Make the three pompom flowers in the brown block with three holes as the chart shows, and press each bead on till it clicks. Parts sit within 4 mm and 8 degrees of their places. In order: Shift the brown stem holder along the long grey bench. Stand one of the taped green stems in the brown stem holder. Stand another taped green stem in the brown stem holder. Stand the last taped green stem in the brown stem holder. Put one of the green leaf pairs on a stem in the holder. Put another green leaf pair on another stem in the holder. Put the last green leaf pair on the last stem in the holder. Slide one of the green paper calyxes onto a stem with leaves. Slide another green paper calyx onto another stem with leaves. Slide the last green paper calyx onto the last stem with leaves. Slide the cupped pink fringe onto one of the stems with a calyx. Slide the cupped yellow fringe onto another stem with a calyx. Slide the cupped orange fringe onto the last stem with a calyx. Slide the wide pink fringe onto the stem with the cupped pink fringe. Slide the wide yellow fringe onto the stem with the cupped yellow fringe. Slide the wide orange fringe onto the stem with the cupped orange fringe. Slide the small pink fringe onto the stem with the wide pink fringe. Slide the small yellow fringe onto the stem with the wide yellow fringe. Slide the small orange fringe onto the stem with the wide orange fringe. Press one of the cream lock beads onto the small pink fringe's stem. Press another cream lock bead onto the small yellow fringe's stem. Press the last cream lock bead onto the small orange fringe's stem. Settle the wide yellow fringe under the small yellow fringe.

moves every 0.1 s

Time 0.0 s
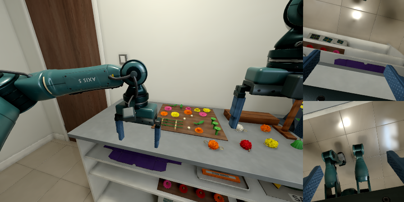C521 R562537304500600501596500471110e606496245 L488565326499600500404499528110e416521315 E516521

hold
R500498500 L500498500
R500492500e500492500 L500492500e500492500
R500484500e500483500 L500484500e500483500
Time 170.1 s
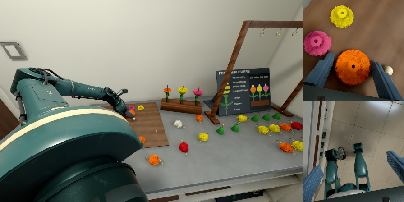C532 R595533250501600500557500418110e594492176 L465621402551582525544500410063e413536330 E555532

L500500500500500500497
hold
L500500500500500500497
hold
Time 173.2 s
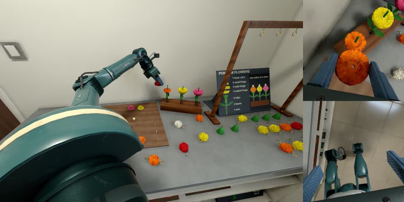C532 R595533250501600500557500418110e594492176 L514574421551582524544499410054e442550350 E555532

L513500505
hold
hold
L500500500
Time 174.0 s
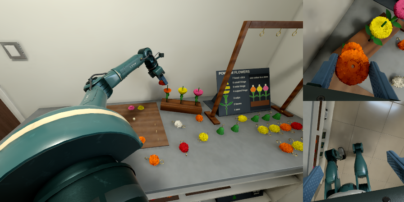C532 R595533250501600500557500418110e594492176 L520574424551582525544500410054e449552353 E555532

L522502510
L517505508501500499500
L509508504
L503509502
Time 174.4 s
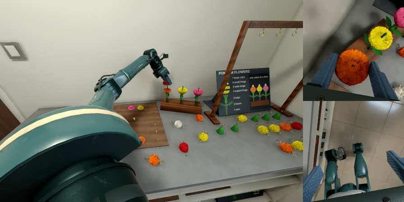C532 R595533250501600500557500418110e594492176 L526576427552582525544500410054e456553354 E555532

L501511501
L502516501
L503520502
L504520502
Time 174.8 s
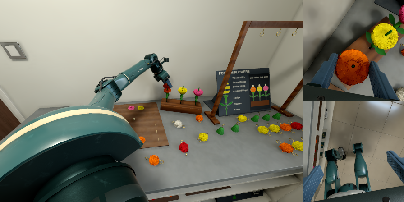C532 R595533250501600500557500418110e594492176 L527583427552581525544500410054e456555354 E555532

L503517502
L502510501
hold
hold
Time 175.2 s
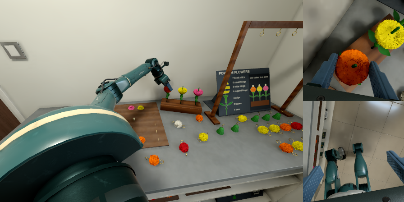C532 R595533250501600500557500418110e594492176 L528587428552581526544500410054e457557354 E555532

hold
L500501500500500500512
hold
hold
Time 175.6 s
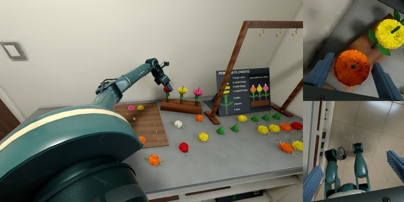C532 R595533250501600500557500418110e594492176 L528588428552581525544500410066e457557354 E555532

hold
L499498500
L495492498
L490484495
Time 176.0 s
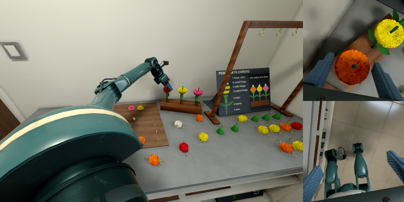C532 R595533250501600500557500418110e594492176 L527586427552581526544500410066e456557354 E555532

L480475492500500500497
L469470490
L458478492499500500497
L451491494
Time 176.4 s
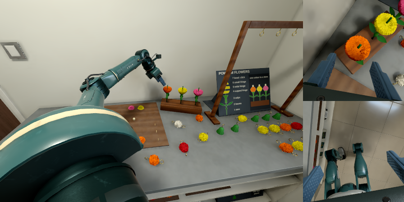C532 R595533250501600500557500418110e594492176 L513576424552582525544500410060e445552352 E555532

L449504496500500500497
L451512497
L453521498500500501497
L458529498
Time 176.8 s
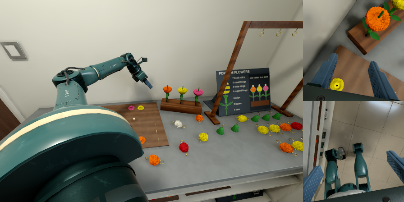C532 R595533250501600500557500418110e594492176 L493582422552582526544501410054e429543344 E555532

L461536498
L463537498e487490490
L463538498
L464538498
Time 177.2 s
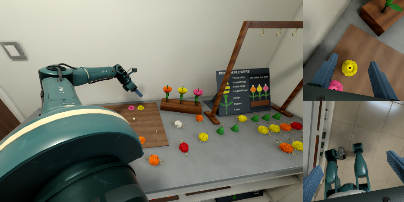C532 R595533250501600500557500418110e594492176 L477597421552582525544500410054e423537339 E555532

L465538498
L466536498
L474528498
L483518499
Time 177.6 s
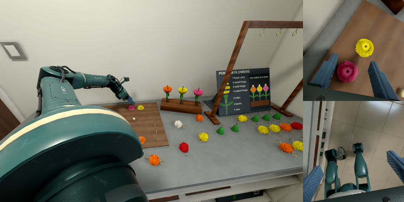C532 R595533250501600500557500418110e594492176 L465611420552581525544500410054e422538339 E555532

L492509499
L497503500
hold
hold
L500503500500496500500
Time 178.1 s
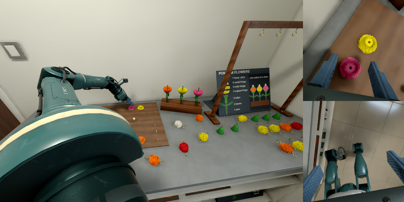C532 R595533250501600500557500418110e594492176 L463612420552582525544500410054e422538339 E555532

L500506500500493500500
L500509500500489500500
L499512501499486500500
L499514500499487500500
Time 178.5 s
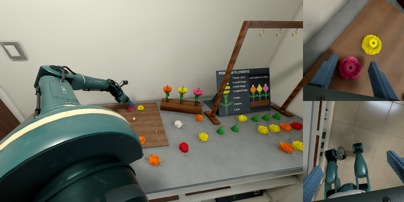C532 R595533250501600500557500418110e594492176 L463616421548582532556500417054e421537338 E555532

L500514500500490500500
L500515500500495501500
L500514500
L499509500
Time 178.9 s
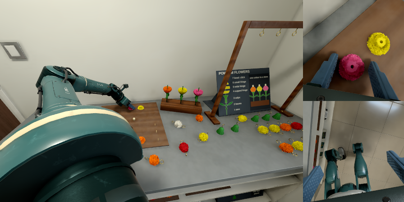C532 R595533250501600500557500418110e594492176 L463622421544582536564500423054e422538339 E555532

L500503500
hold
L500501500500500500497
L500501500500500500496
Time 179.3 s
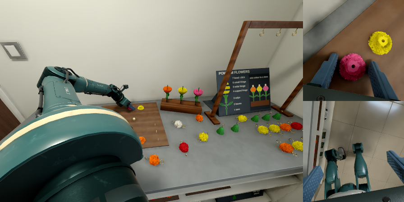C532 R595533250501600500557500418110e594492176 L463622421544582537564500423051e422538339 E555532

hold
L501501499499500500497
hold
L501501500500500500497
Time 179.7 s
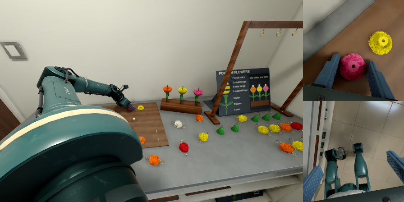C532 R595533250501600500557500418110e594492176 L463622421544582537564500423047e422538339 E555532

hold
L500501500500500500497
L500501500
hold
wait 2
